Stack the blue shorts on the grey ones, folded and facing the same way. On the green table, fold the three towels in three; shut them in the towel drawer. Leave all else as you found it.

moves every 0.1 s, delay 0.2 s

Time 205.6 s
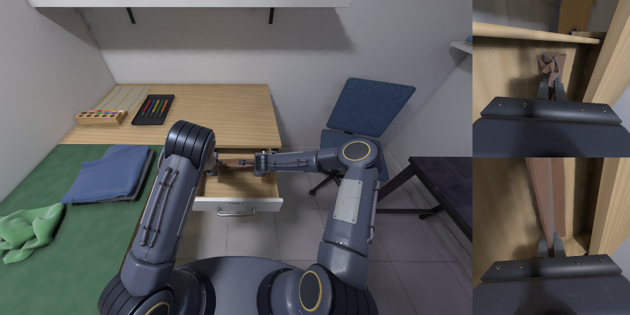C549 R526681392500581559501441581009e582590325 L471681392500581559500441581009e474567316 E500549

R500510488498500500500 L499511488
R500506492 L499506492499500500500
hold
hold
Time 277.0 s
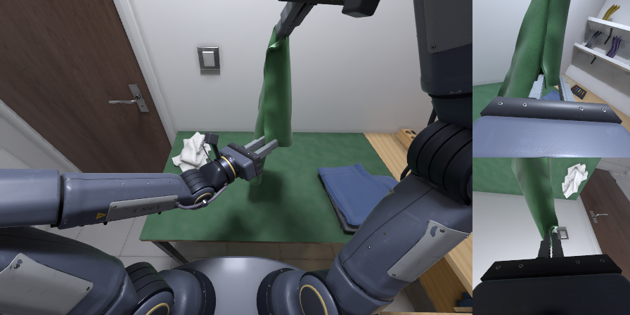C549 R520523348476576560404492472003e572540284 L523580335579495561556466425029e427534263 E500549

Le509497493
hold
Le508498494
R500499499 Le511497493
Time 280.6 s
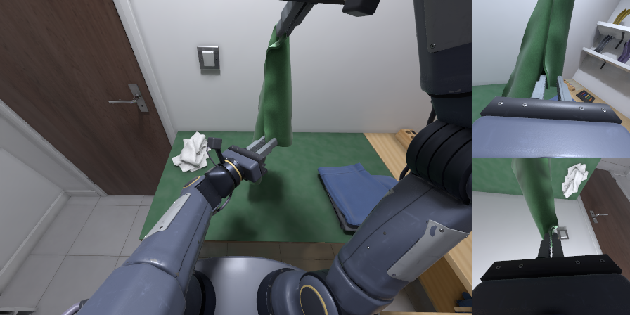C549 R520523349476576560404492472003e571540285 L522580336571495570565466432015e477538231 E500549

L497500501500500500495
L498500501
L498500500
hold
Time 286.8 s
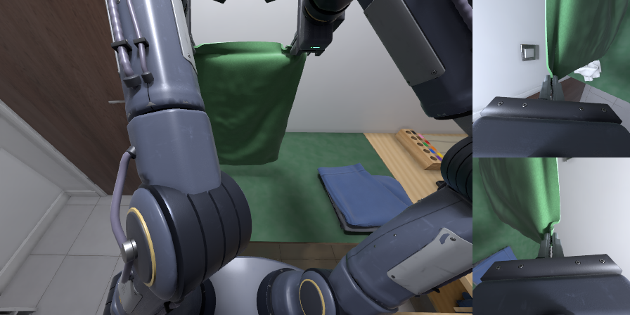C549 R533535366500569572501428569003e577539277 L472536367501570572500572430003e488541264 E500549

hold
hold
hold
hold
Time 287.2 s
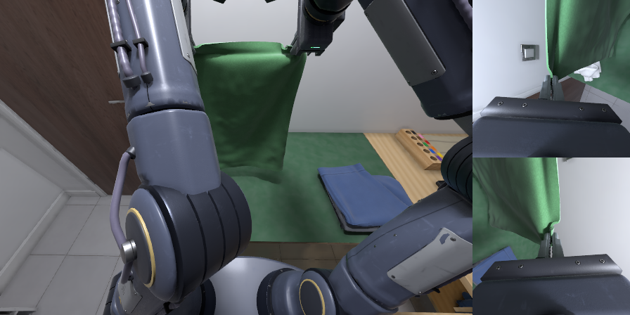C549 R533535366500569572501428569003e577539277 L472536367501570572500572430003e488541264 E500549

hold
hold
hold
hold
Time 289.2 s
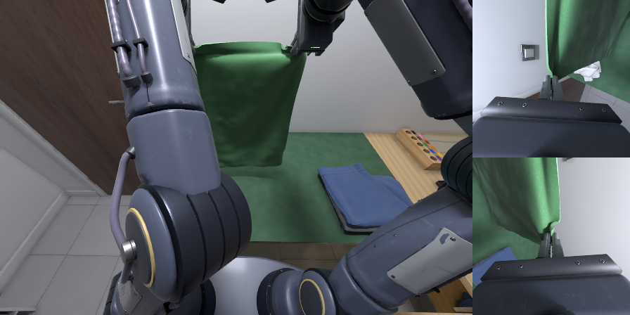C549 R533535366500569572501428569003e577539277 L472536367501570572500572430003e488541264 E500549

hold
hold
hold
hold
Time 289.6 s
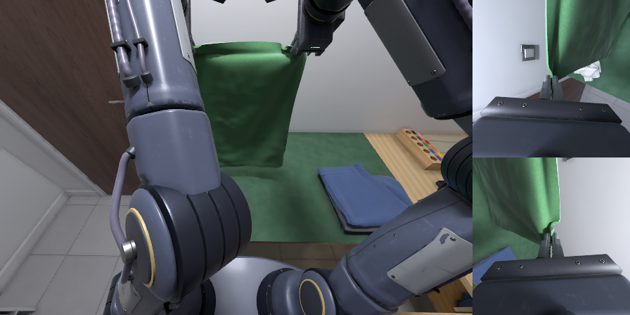C549 R533535366500569572501428569003e577539277 L472536367501570572500572430003e488541264 E500549

hold
hold
hold
hold
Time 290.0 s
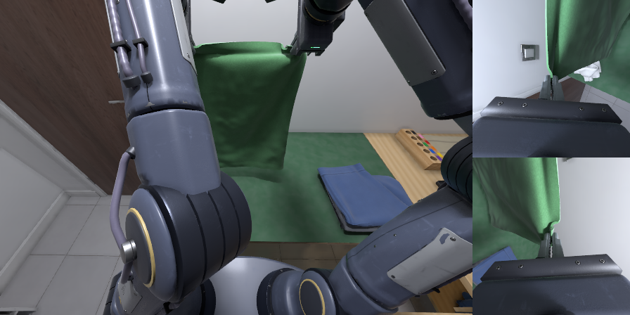C549 R533535366500569572501428569003e577539277 L472536367501570572500572430003e488541264 E500549

hold
hold
hold
hold
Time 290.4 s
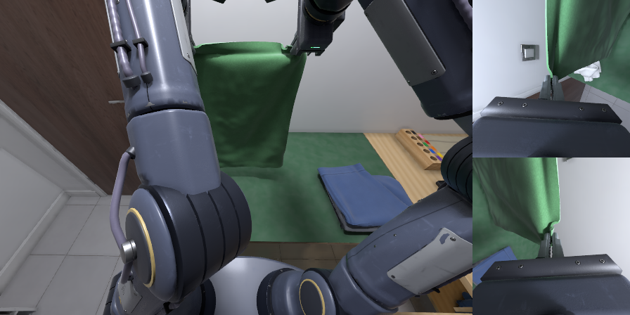C549 R533535366500569572501428569003e577539277 L472536367501570572500572430003e488541264 E500549

hold
hold
Le490494494
Le480489488
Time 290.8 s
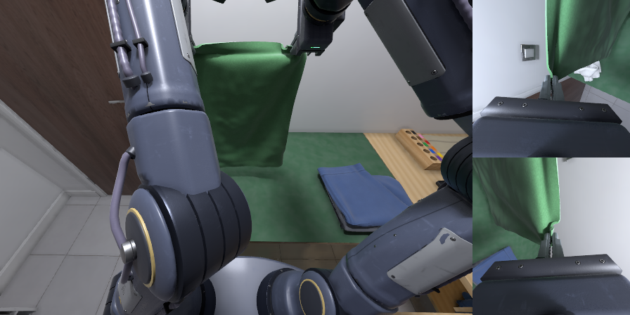C549 R533535366500569572501428569003e577539277 L472536367501570572500572430003e488541264 E500549

Le476487487
Le476488489
Le475490491
Le474491493
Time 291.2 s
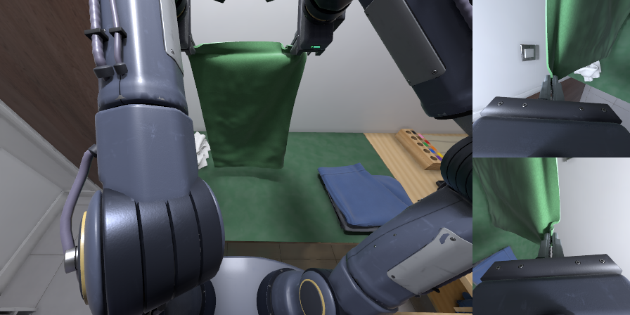C549 R533535366500569572501428569003e577539277 L472536367501570572500572430003e481537260 E500549

Le474492495
Le478493497
hold
hold
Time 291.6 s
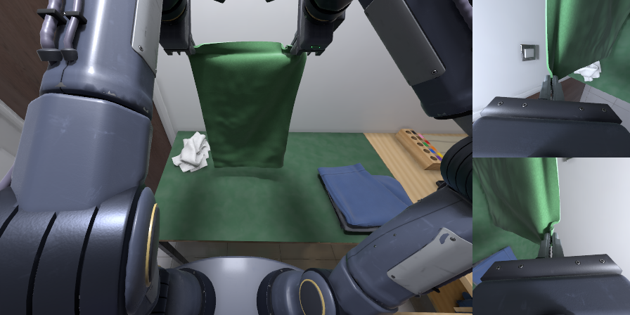C549 R533535366500569572501428569003e577539277 L472536367501570572500572430003e470533257 E500549

hold
hold
hold
hold
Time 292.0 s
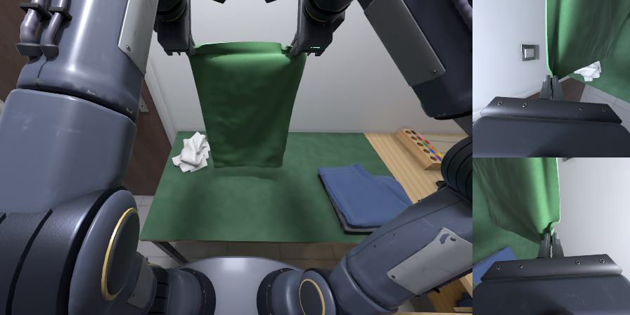C549 R533535366500569572501428569003e577539277 L472536367501570572500572430003e467533256 E500549

hold
hold
hold
R502503508502501500500 L501503508502500501500
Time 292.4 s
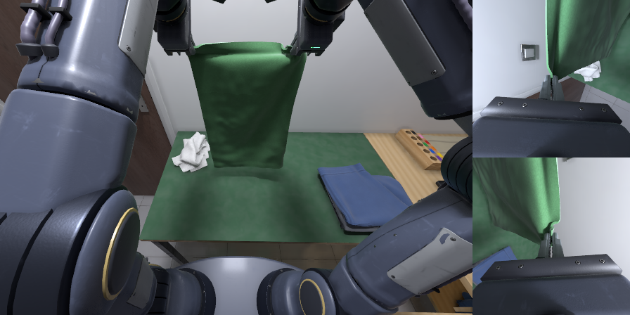C549 R533535366500569572501428569003e577539277 L472536367501570572500572430003e467533256 E500549

R504506518504501500500 L502506518504500500500
R505508523504500500500 L502508523505500500500
R504508522505500500500 L502508522506500500500
R505508522506501499500e505505507 L502508521506500500500
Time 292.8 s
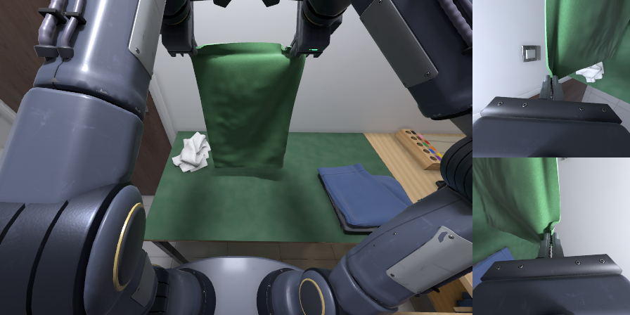C549 R534537370501567574501426567003e578540278 L472537371501568573500573432003e468533258 E500549

R505508522505501499500 L502508522505500500500
R504511522504500500500 L502511523505500501500
R503515522505500500500 L502515522505500501500
R504518522505500500500 L502517521504500500500
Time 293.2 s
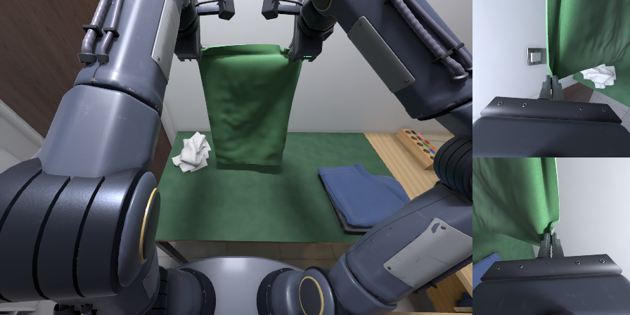C549 R536541380501563578501422563003e579542282 L474541381501563578500578437003e470534263 E500549

R503517519504500500500 L502517519503499500500
R502516507501501500500 L500517507501499500500
R501515492498501499500 L499515491499500500500e503500492
R500512482497500499500 L498512482498500500500e502498487
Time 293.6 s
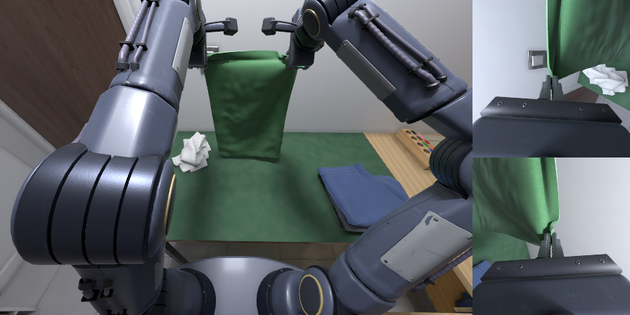C549 R537548389500558581501419558003e581543284 L475548390501559581499581441003e473536267 E500549

R500512481497500500500 L499513482497500500500
R500513482497500500500 L498514483497500500500
R499514482 L498513483498499500500
R499513481498500500500 L498512481498499501500
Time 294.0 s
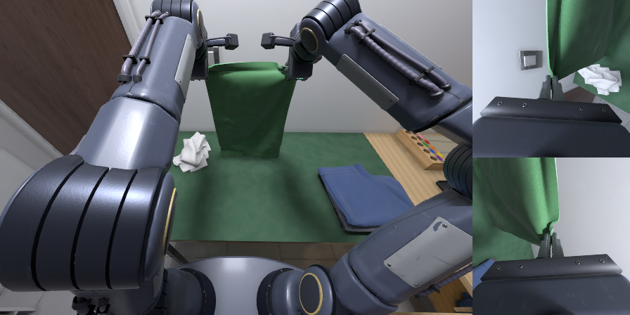C549 R537554385501561579501421561003e583542279 L475555386501561579499579439003e473535262 E500549

R500513480497501500500 L498513480497500501500
R500515478496501500500 L498516478496500500500
R499518474494500500500 L498518475495500500500
R499519473493500500500 L499519473494500501500e500500484
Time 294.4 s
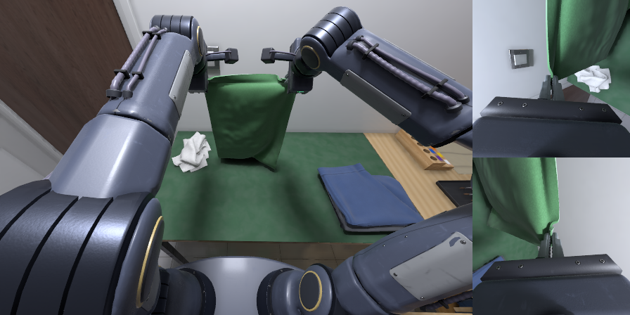C549 R537560378500563577501423563003e583540272 L475560379501563577499577437003e472534255 E500549

R500521472493500500500 L499520472493499501500e501501484
R500520472494500500500 L499520473493499501500e500501485
R499520473493500500500 L498520474493500500500e498500486
R499520475493500500500 L498519476494500500500
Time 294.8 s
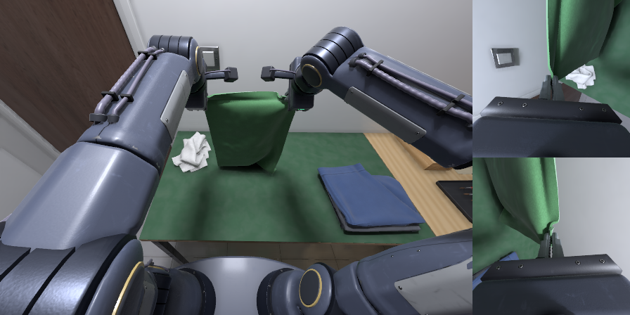C549 R537569367500570571501429570003e582538262 L475569367501570571499571430003e471534247 E500549

R500520477493501500500 L499519478494500500500
R500519478494501500500 L499519479494500501500
R500519479494500499500 L499519479494500501500
R499520478494500499500 L499519479494500500500
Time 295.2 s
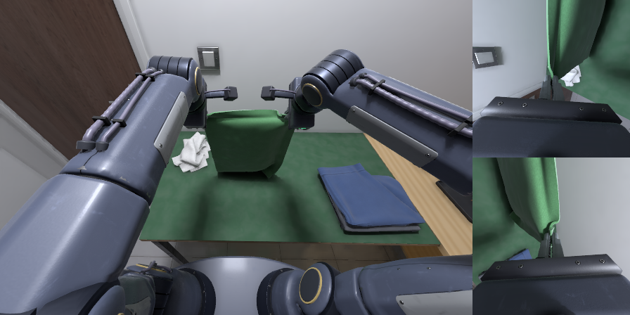C549 R537578357500576565502435576003e578536253 L475578357501576565499565424003e470534241 E500549

R499519478494500500500 L499519479494500500500
R499519478493500500500 L498519479494500500500
R500520478493500500500e491499487 L499519479494500501500
R500520479494500500500 L499519479494499501500
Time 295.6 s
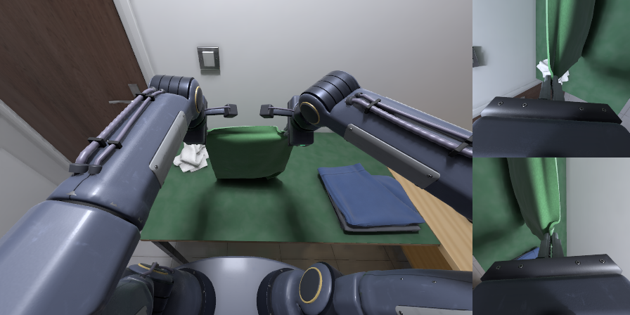C549 R537586348501581559502441581003e575535246 L475586349501581558499558419003e468534237 E500549

R500519479494500500500 L498519478494499500500e502502492
R499519479494500500500 L499520478493500500500e501502493
R499519479494500500500 L499519480494500500500
R500519480494500500500 L499519480494500500500
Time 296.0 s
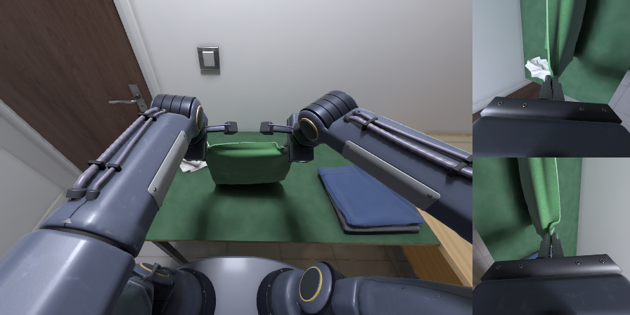C549 R537594341500585552502448585003e572534240 L475594341500585552499552415003e468535233 E500549

R500519480494500500500 L499519480494500500500
R500520480493500500500 L499520480494500501500
R500519480493500499500 L499519480494500501500
R499519480494500500500 L499519480494500500500
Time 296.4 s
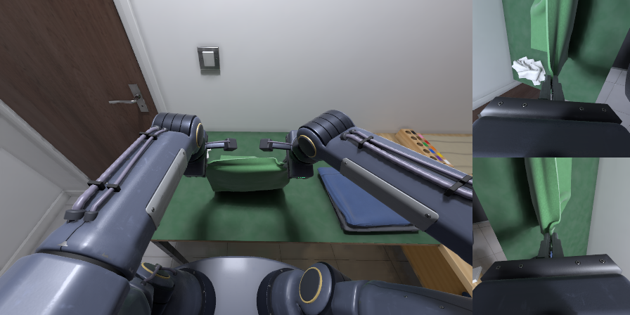C549 R537602332500589545502455589003e570535236 L475602333501589545499545411003e467536230 E500549

R499519480494500500500 L499519480494500500500
R500519480494500500500 L499519480494500500500
R500519480494500500500 L499519480494500500500e501501497
R499519480493500500500 L499518480493500500500e502501499
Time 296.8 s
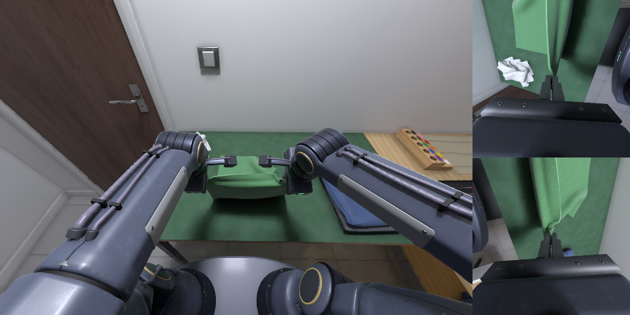C549 R536612323500593536501464593003e570535234 L474612323501593536499536407003e466536227 E500549

R499519480492500500500 L499518480492500501500
R500519480492500500500 L499519480491500501500
R500518480492500500500 L499519480492500500500
R499518479491500500500 L499519479492500500500
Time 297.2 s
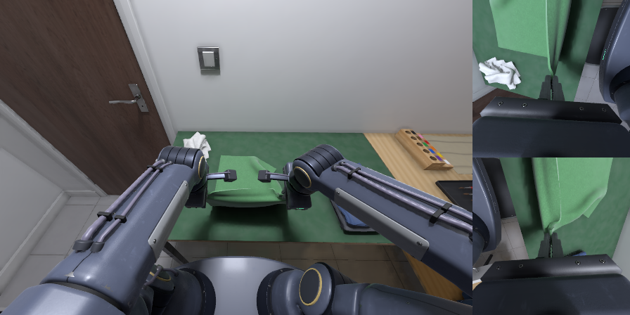C549 R536620314500596527501473596003e570535234 L474620315500596527499527404003e466537226 E500549

R499518481492500499500 L499518481492500500500
R500511488495500499500 L499511488
R500503496498500500500 L499503496498500500500
hold
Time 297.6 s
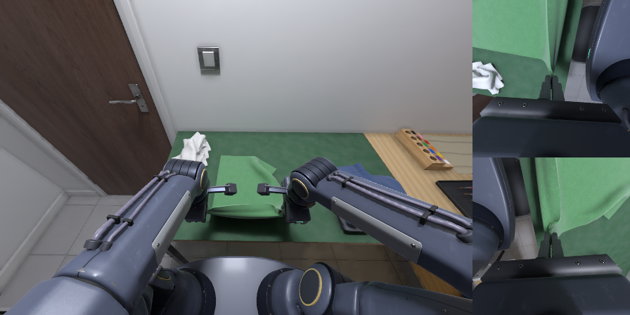C549 R536628306500599516501484599003e571535236 L474628307500599516499516401003e466536228 E500549

hold
hold
hold
R500500500
L499500500
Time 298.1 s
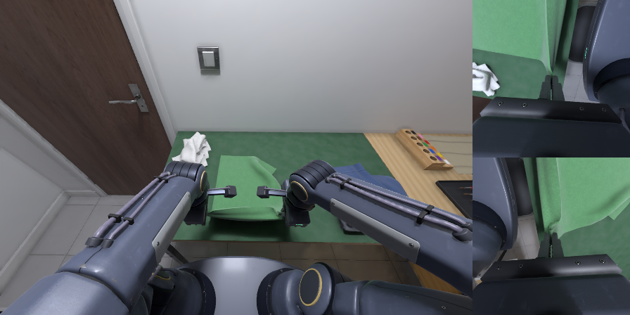C549 R536629305500599514501486599003e571535237 L474629306500599514499514401003e465536228 E500549

R500500500
R500500500
hold
hold
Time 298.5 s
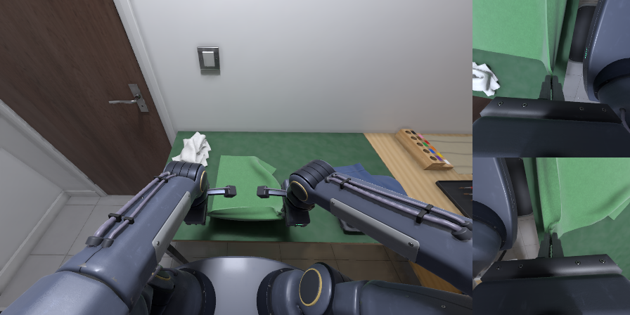C549 R536629305500599514501486599003e571535237 L474629306500599514499514401003e465536228 E500549

R500502505497500500500 L500501506497500500500
R501505510494500500500 L501502513495500500500
R502507514493500500500 L502503517493500500500
R502506513494500500500 L502503516493500500500
R502505512494500500500 L501502515494500500500e513499530
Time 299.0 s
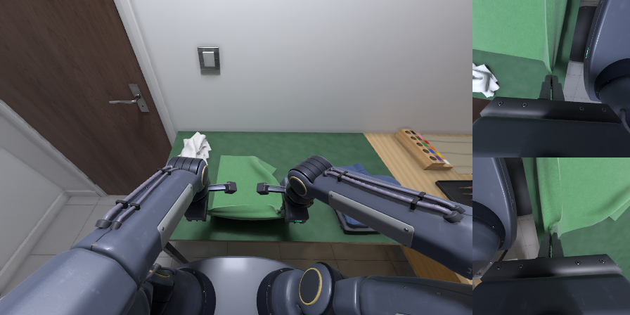C549 R536631307500599510501490599003e575535244 L474630309500599511499511401003e466534234 E500549

R502505512493500500500 L501502515494500500500e514501528
R502506513493500499500 L501504517494500501500
R502508515494500499500e517514538 L502506518494500501500
R502508515494500500500 L502507519494500500500
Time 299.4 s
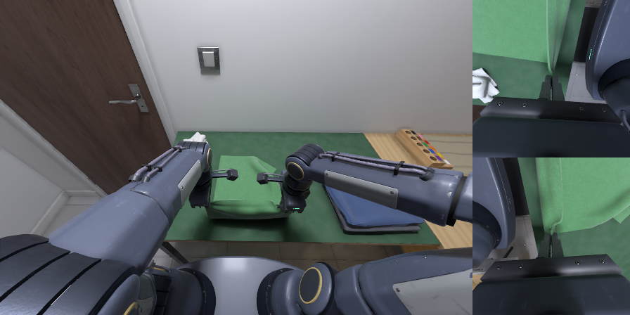C549 R537633312499600503501498600003e582537260 L475631314500600502499502400003e471534247 E500549

R503508515494501500500 L502507519494500500500
R502508515494500500500 L501507520493500500500
R502508515494500500500 L501508519494500500500
R502510514493500500500 L501510518494500500500
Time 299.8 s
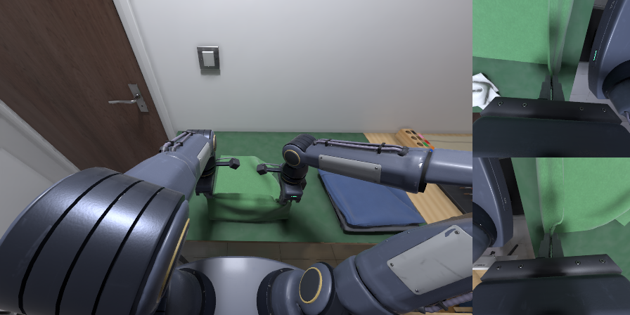C549 R538637320499600492502508600003e587543275 L476634324500600492499492400003e477536261 E500549

R502512513493500499500 L502513516494500500500e514514533
R502512513494500499500 L501514516494500500500e513516532
R502512513494500500500 L501514516494500500500e510517531
R502512513494500500500 L501514515494500500500
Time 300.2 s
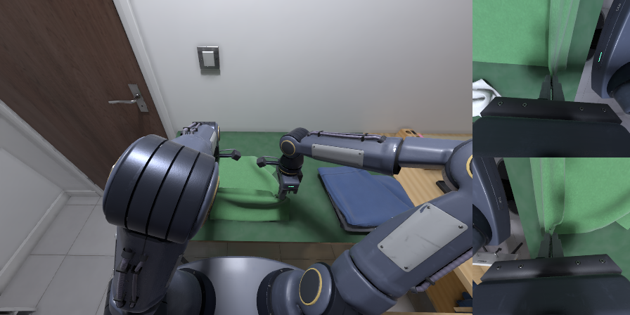C549 R539641326499598482502518598003e590550287 L477639332500598482499482402003e482541275 E500549

R502512513494500500500 L501514515494500500500
R502513511494500500500 L501514514494500500500
R501513509494500500500 L501515511494500500500
R501513509494500500500 L501515510494500500500
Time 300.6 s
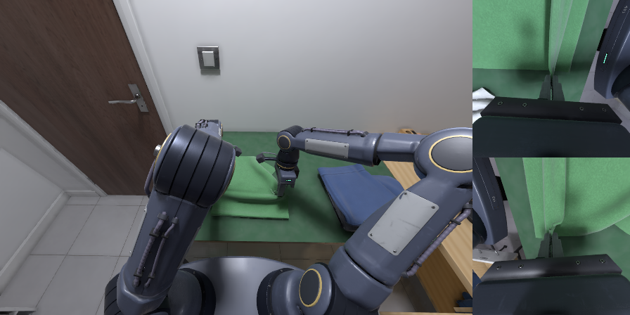C549 R540647332499596473502527596003e590557297 L478645339500596473499473404003e485548288 E500549

R501513509494499499500 L500514511494500500500
R501513509493500499500 L501515511494500500500
R500513508494500500500 L501515510494500500500e504523523
R501511507495500500500 L500512507495500501500
